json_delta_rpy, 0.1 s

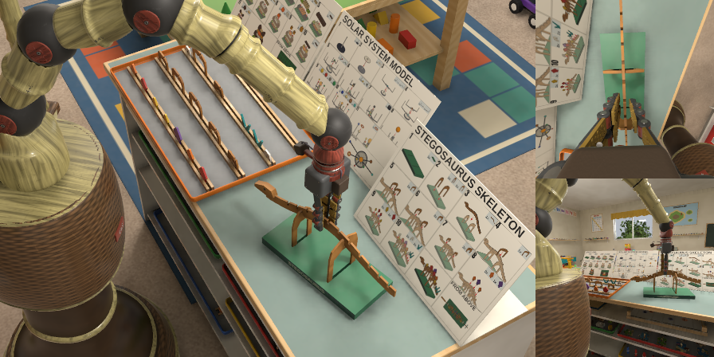R 688 10 155, -1 -1 -100, -60 -80 1, 18. Camera 743 -1068 1466, -11 67 -74, 99 16 -1

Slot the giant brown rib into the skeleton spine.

{"arm": {"position": {"x": -0.4, "y": 0.3, "z": 4.0}}}
